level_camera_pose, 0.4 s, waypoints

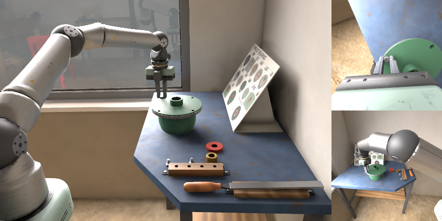R -39 427 1104, 0 100 0, 96 0 -27, 17. Camera 553, -2 41 91, 100 5 0
R490607526500600500596500473017

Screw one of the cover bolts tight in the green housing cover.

R490607526500600500596500473027
